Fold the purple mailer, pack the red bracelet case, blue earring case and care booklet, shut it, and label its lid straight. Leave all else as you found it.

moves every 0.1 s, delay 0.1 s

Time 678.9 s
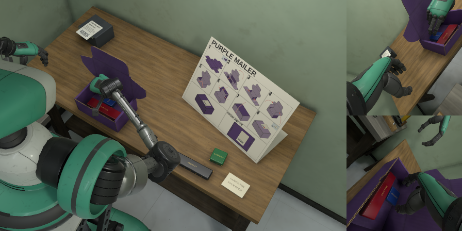C557 R429803472518593533416498554066t515506624i524587626m507587625r490541565l478539560e488760376 L360789495500600500418500443050t515486624i521420625m504420625r487420622l473418609e306756408

R520475467497513504500i500501500m500501500
R526486467497516505500
R529493469497517505500t500499500i500501500
R530496470496518506500
R529497470496518506500t500499500i500501500m500501500
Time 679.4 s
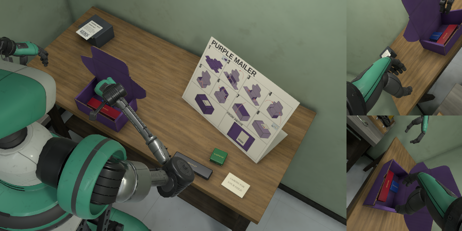C557 R439791456518595525430494572068t515506624i524588625m507588625r490540566l478539560e499761361 L360789495500600500418500443050t515486624i521420625m504420625r487420622l473418609e306756408

R529497470497518505500
R530497470497518505500t500499500i500501500m500501500
R530496470496518505500
R530497470496518505500t500498500i500501500m500501500
R530497470496518505500
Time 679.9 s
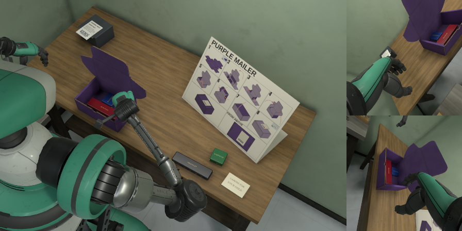C557 R455789439514598514458493590070t515505624i524590625m507589625r490540566l478539560e507758342 L360789495500600500418500443050t515486624i521420625m504420625r487420622l473418609e306756408

R528497473497517505500
R517498483498510503500
hold
R501500499499501500500
hold
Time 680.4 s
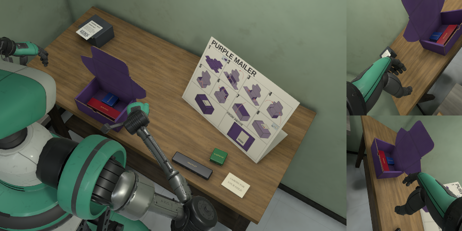C557 R465787428509599508479494598072t515503624i524590625m507590625r490540566l478539560e512752329 L360789495500600500418500443050t515486624i521420625m504420625r487420622l473418609e306756408

R500500500
hold
B497495496
B493486489
B488477481
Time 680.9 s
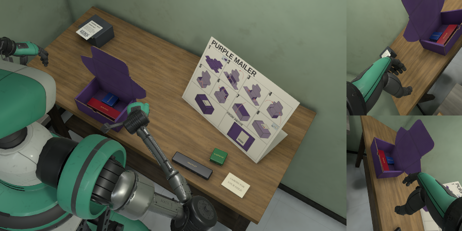C557 R466788428510599507480495598072t515503624i524590625m507590625r490540566l478539560e512752328 L360789495500600500418500443050t515486624i521420625m504420625r487420622l473418609e306756408

B483470475
B480464470
B479461468
B479462468
B480465470
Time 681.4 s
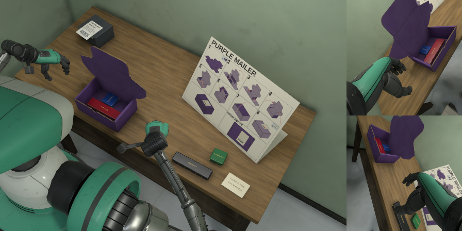C557 R484788406510599507490494599072t515503624i524590625m507590625r490540566l478539560e520752303 L386789483500600500413500451050t515486624i521420625m504420625r487420622l473418609e323756402

B483469474
B487476480
B492486488
hold
hold
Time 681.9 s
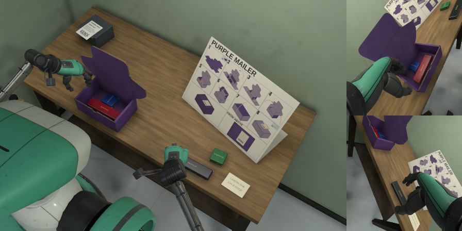C557 R498788385510599506498494600072t515503624i524590625m507590625r490540566l478539560e525752280 L406788470500600501409500459050t515486624i521420625m504420625r487420622l473418609e337756395

R498500504
hold
hold
hold
hold
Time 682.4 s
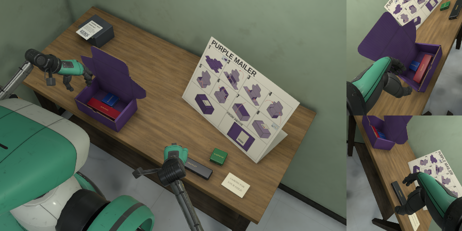C557 R497788386511599506498495600072t515503624i524590625m507590625r490540566l478539560e525752280 L406789471500600500409500459050t515486624i521420625m504420625r487420622l473418609e337756395

hold
R515503500499492501500t500499500i500501500m499502500
R532506498499485502500t500498500i500502500m499503500
R541506497500483503500t500496500i500504500m500505500
R541505497500483503500t500498500i500502500m500502500
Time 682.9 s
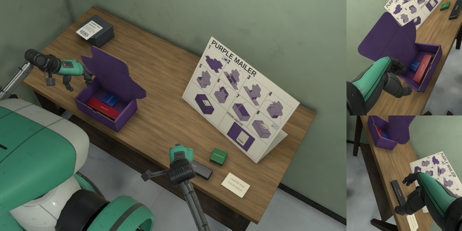C557 R503789386509599505487496599074t515502624i524591625m506592625r490540566l478539560e528746278 L406789471500600500409500459050t515486624i521420625m504420625r487420622l473418609e337756395

R540505497500482503500t500495500i500505500m500504500
R539505498500482503500t500497500i500503500m500502500
R539506498500483502500t500495500i500505500m500505500
R539506498500483502500t501498500i500502500m500503500
R539506498500482503500t501496500i500504500m500505500
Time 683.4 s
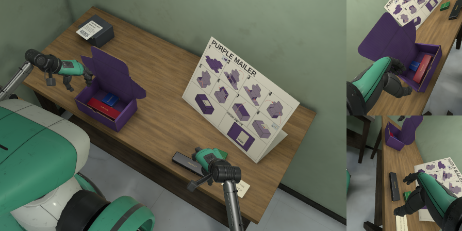C557 R525792384503600507457495590086t514496624i524597625m506597625r490540566l478539560e534737277 L406789471500600500409500459050t515486624i521420625m504420625r487420622l473418609e337756395

R539505498500482503500m500503500
R539505498499482502500t500496500i500504500m500504500
R538506498499482502500
R538506498500482502500t500496499i500503499m500504500
R536505498500484502500
